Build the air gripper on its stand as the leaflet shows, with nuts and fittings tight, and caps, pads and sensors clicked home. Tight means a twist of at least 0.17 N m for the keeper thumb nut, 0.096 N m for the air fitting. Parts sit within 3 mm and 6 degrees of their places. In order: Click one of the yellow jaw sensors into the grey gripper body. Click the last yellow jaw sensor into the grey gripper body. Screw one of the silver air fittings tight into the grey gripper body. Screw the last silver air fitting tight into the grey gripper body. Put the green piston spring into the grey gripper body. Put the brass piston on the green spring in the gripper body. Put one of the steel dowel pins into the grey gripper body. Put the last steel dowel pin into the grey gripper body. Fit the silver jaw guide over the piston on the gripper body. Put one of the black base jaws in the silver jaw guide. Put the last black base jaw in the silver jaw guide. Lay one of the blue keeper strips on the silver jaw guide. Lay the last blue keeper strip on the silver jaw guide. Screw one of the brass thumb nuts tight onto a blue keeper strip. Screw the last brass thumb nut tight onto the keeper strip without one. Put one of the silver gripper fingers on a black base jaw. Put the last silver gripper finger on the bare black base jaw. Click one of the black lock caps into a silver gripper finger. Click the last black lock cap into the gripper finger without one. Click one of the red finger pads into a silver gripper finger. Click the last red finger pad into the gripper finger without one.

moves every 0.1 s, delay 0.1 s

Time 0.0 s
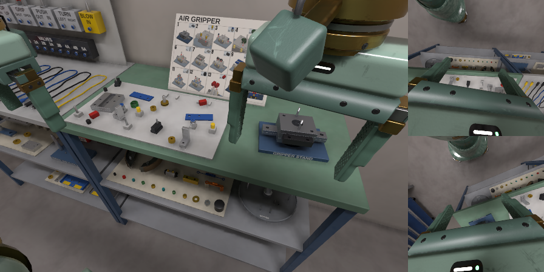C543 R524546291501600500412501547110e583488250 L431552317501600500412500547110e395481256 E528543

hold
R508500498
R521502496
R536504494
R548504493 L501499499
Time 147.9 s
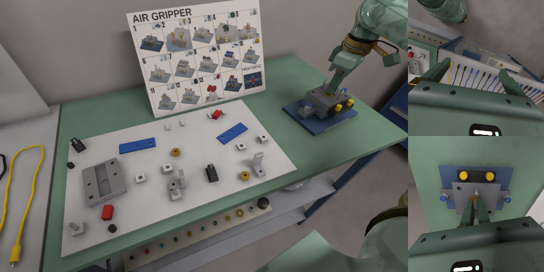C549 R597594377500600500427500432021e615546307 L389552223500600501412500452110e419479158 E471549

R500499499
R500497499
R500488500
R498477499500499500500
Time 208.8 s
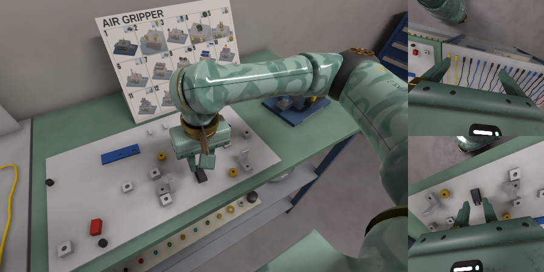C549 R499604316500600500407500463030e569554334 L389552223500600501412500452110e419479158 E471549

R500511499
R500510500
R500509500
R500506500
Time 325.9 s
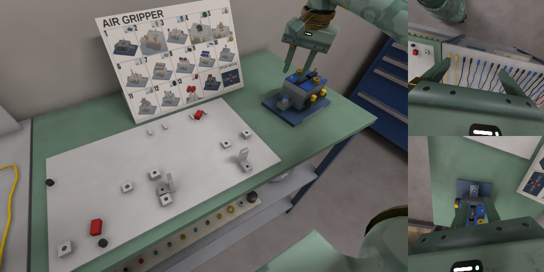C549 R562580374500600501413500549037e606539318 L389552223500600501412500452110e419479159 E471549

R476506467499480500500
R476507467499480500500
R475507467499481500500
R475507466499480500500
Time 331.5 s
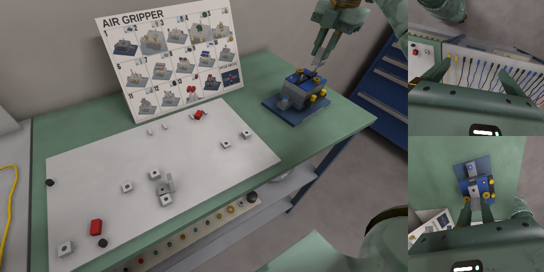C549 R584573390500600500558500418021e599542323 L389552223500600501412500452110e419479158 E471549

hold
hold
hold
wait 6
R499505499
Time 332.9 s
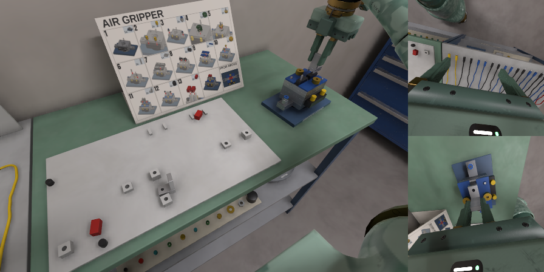C549 R583577389500600500558500419021e599543322 L389552223500600501412500452110e419479158 E471549

R500501500
R500500500
hold
hold
R501504500
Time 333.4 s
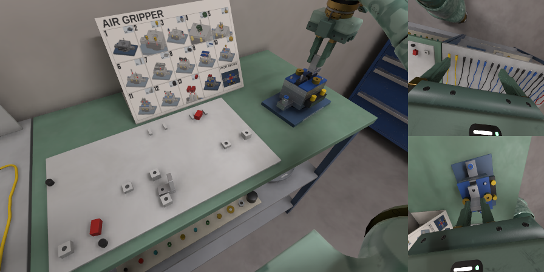C549 R583578389500600500558500419021e599544322 L389552223500600501412500452110e419479158 E471549

R502508500500501500500
R502509500
R501507500
hold
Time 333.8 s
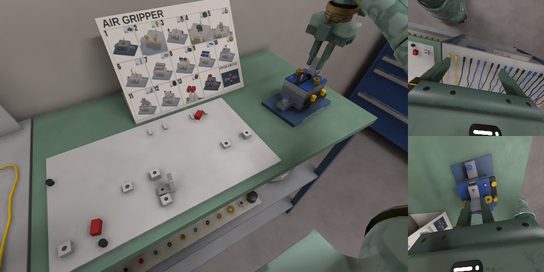C549 R584581390500600500558500418021e600545322 L389552223500600501412500452110e419479159 E471549

hold
hold
hold
R500500499500500500510
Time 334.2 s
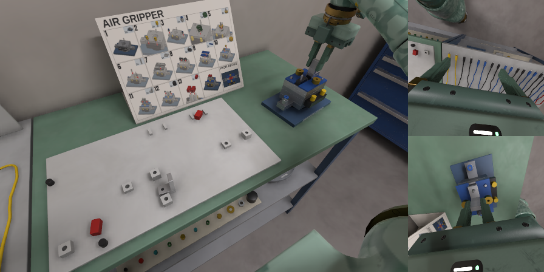C549 R584581390500600500558500418021e600545322 L389552223500600501412500452110e419479159 E471549

hold
hold
hold
R500498500
R500488500
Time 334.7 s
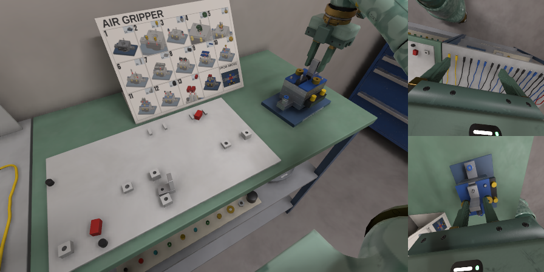C549 R584581389500600500558500418031e600545322 L389552223500600501412500452110e419479159 E471549

R498477498500500500505
R490474491500501500500
R480478483
R470490475500502500500
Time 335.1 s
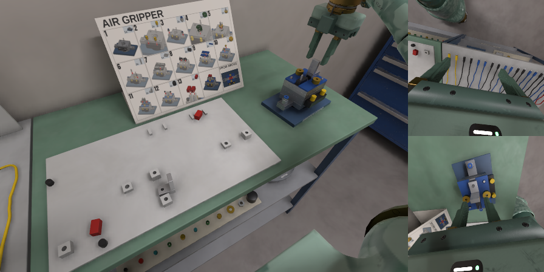C549 R581573387500600500557500418036e601541321 L389552223500600501412500452110e419479158 E471549

R462502468500503500500
R458508465499503500500
R457508465498503500500
R457508465499503501500
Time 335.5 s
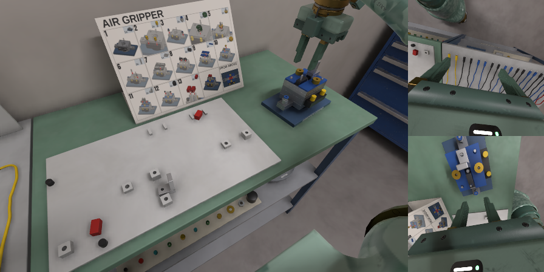C549 R565573374501600501554501416036e605541318 L389552223500600501412500452110e419479159 E471549

R457508464499503501500
R458508464499503500500
R457508465499503500500
R457509465499503501500
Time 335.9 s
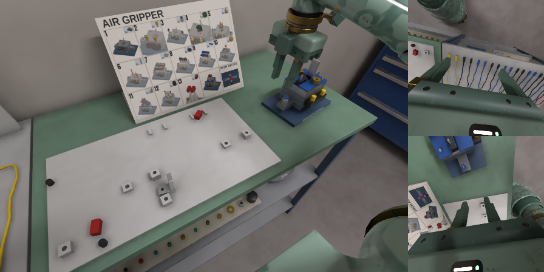C549 R547576359501600501550501413036e603542320 L389552223500600501412500452110e419479159 E471549

R457508465499503501500
R457508464499503501500
R457508464499503500500
R457508464499503500500
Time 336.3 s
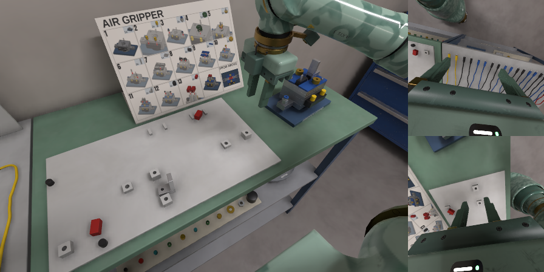C549 R529580345500600501546501411036e594542326 L389552223500600501412500452110e419479159 E471549

R456508465499503500500
R457508466499503501500
R458508465499503501500
R458508465500503501500e456504513
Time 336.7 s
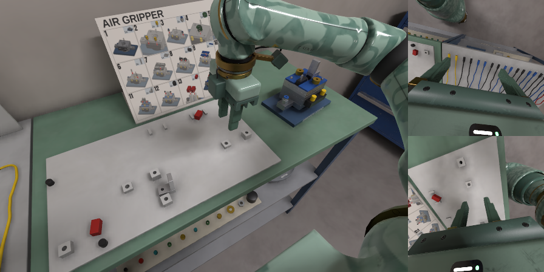C549 R510584330500600500541500409036e578543333 L389552223500600501412500452110e419479159 E471549

R457508465500503500500e453505512
R457508465499503500500e450503508
R458508466499503501500e450502504
R464512470500503501500e456507501
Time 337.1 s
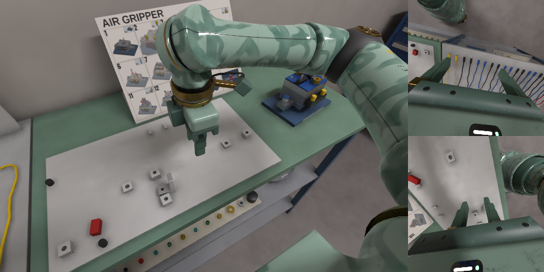C549 R492587315501600500537500407036e557544337 L389552223500600501412500452110e419479158 E471549

R471518475
R482521485500501501500
R492520494
R498513499
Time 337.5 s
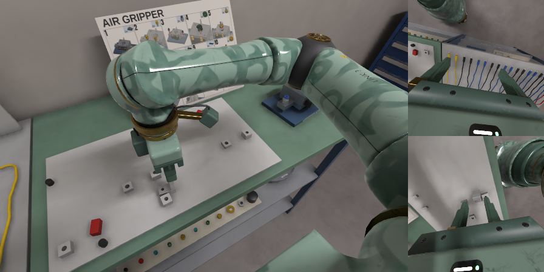C549 R482594307501600501535500406036e547549336 L389552223500600501412500452110e419479158 E471549

R500505500
hold
hold
hold
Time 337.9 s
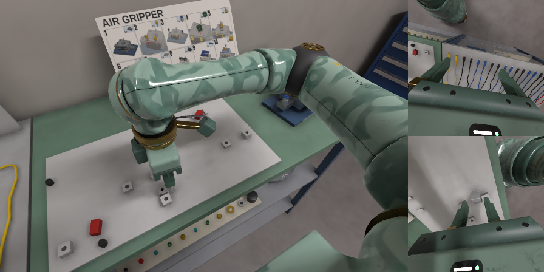C549 R481597307500600500535500406036e547550336 L389552223500600501412500452110e419479158 E471549

hold
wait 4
R502506501500501500500
R502512501
R502514500
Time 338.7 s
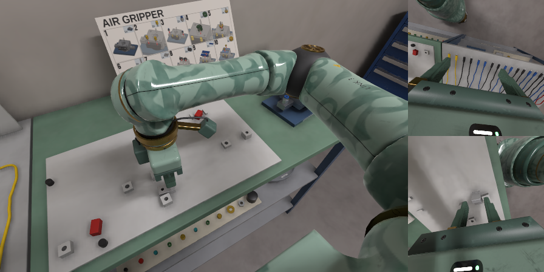C549 R482599307500600500534500406036e548552335 L389552223500600501412500452110e419479158 E471549

R501512500
R500511500
R500510500
R500506500
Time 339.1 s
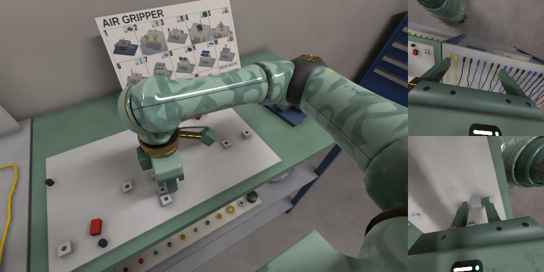C549 R482605307500600500534500406036e548556335 L389552223500600501412500452110e419479158 E471549

hold
hold
R501500499500501500464
hold
R500499500500500500500
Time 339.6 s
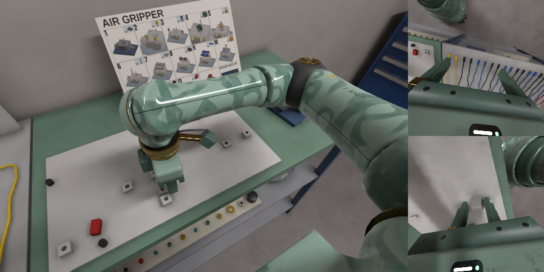C549 R482605307500600500533500406022e548556335 L389552223500600501412500452110e419479158 E471549

hold
R501498500
R504488502e503494501
R509478506500499500500
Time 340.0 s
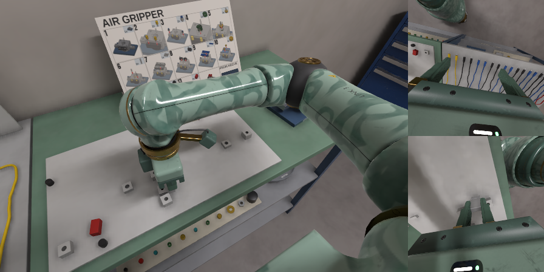C549 R482604307500600500533500406021e549555335 L389552223500600501412500452110e419479158 E471549

R521477517500498500500
R534480527500497500500
R541483533500497500500
R542484534500497500500e549493494
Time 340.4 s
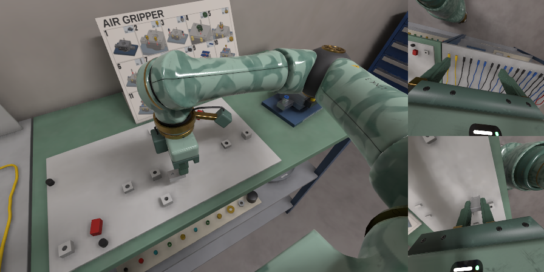C549 R493595316499600500536500407021e565549335 L389552223500600501412501452110e419479158 E471549

R542485534500496499500e547495491
R542486534500496499500
R542485535500497499500
R542485534500497500500
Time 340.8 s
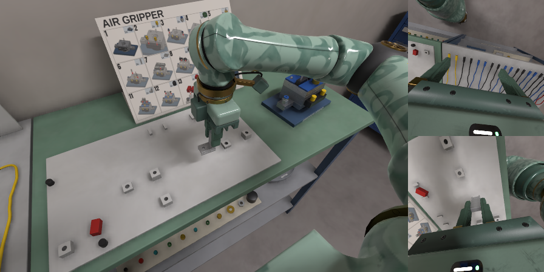C549 R510589330500600500541500409021e584547331 L389552223500600501412501452110e419479158 E471549

R542485534501496500500
R542485534501496499500
R542485534500497499500
R542485533500497500500
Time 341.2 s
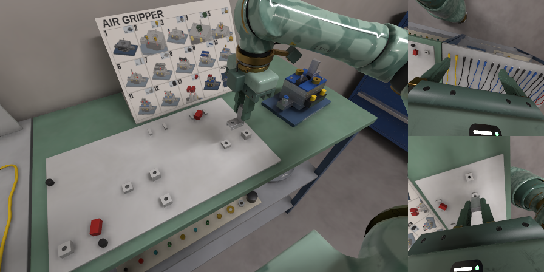C549 R528583345500600500546500411021e597543324 L389552223500600501412501452110e419479158 E471549

R542485534501497500500
R542485534501496500500
R541485534501496500500
R541485534501497499500
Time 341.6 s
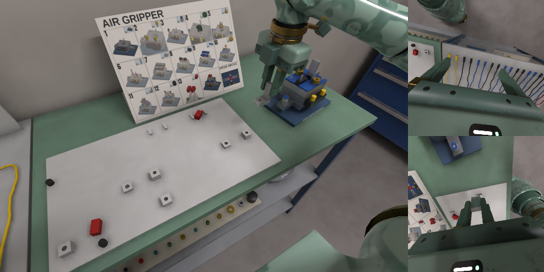C549 R546577360499600499551500414021e604541319 L389552223500600501412501452110e419479158 E471549

R541485534501497499500
R541485534501497500500
R542485534501497500500
R541487533501496499500
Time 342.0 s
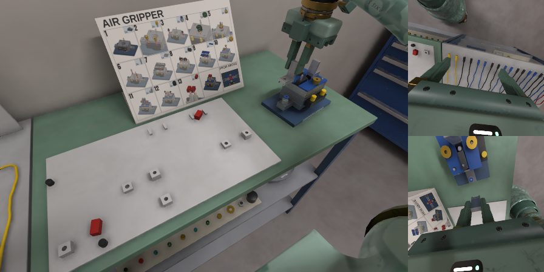C549 R566569376499600499555500417021e604539319 L389552223500600501412500452110e419479158 E471549

R536494530501497499500
R529502525501498499500
R518511515
R507516506
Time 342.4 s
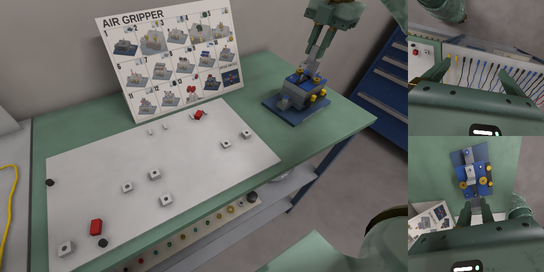C549 R579569386499600499558500419021e600540322 L389552223500600501412500452110e419479158 E471549

R501511502
R499504500
hold
hold
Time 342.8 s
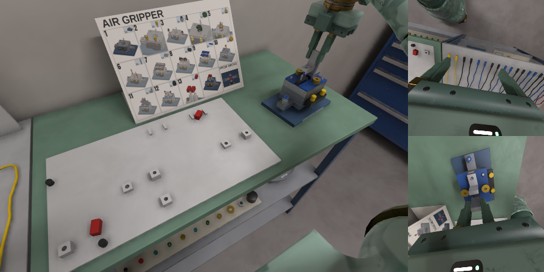C549 R579573387500600500558500419021e601541322 L389552223500600501412500452110e419479158 E471549

hold
hold
R500499500
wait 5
R500500499
hold
hold
R500499499
hold
R501502500
R501508500500499500500
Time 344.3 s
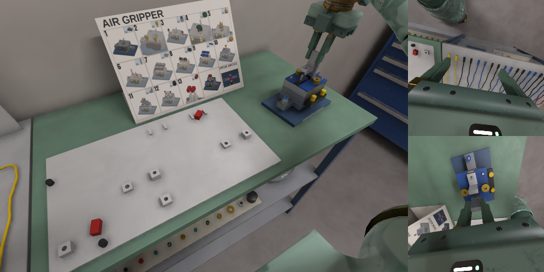C549 R579573386500600500558500419021e601541322 L389552223500600501412500452110e419479158 E471549

R500511500
R500509501
R500506500
hold
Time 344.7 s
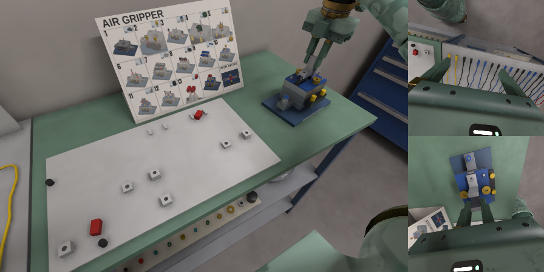C549 R579577387500600500559500419021e601543321 L389552223500600501412500452110e419479158 E471549

hold
hold
R500504499500501500500
R500508499500502500500
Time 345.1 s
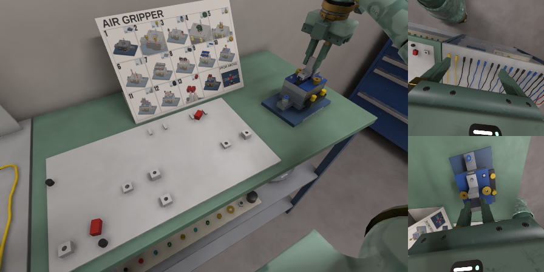C549 R579578387500600500559500419021e602543321 L389552223500600501412500452110e419479158 E471549

R501509499
R501507499
hold
R500501499500500500500
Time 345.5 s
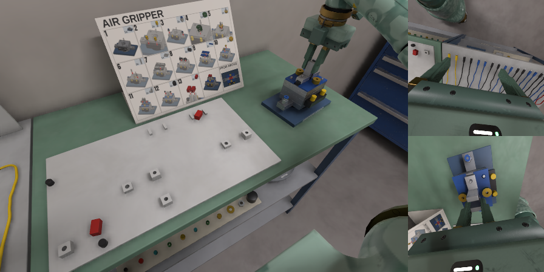C549 R579581386500600500558500418021e602544320 L389552223500600501412500452110e419479158 E471549

hold
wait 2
R500500499500500500510
hold
hold
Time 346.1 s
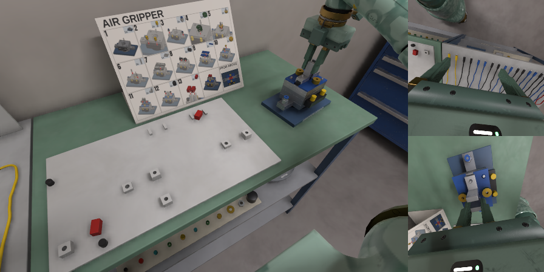C549 R579581386500600501557501418031e603544320 L389552223500600501412500452110e419479158 E471549

hold
R500497500
R500487500
R498477499
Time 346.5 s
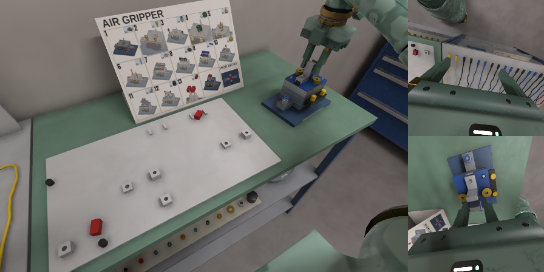C549 R579579386500600500557500418031e602544320 L389552223500600501412500452110e419479158 E471549

R488475494500501500500
R475480490499502500500
R462492485499503500500
R453504482500504500500
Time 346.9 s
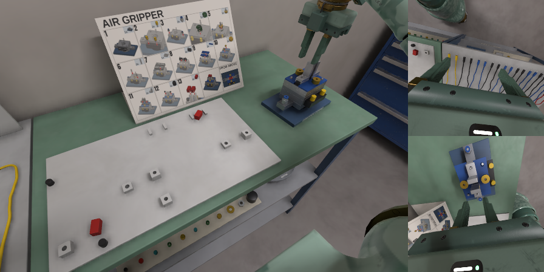C549 R569571383500600500555500417031e600541322 L389552223500600501412500452110e419479159 E471549

R450510480500504500500
R450510480499504500500
R448510480499504500500
R448510480499504500500
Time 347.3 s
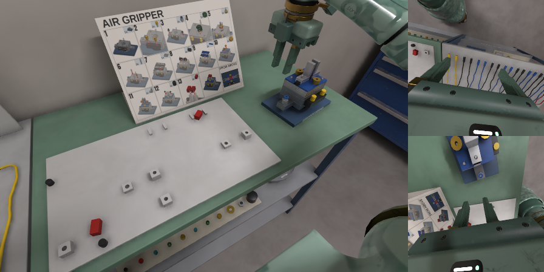C549 R548576374501600501550500413031e596542325 L389552223500600501412500452110e419479159 E471549

R449510481499504501500
R449510481500504501500
R449510480500504501500
R449509480500504500500
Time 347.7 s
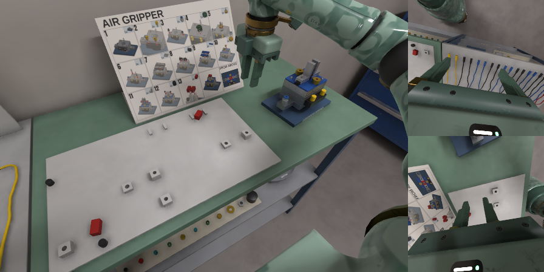C549 R526580366500600501545500410031e586543330 L389552223500600501412500452110e419479158 E471549

R449509480499504500500
R449510480499504501500
R449510480500504501500
R449509480500504500500
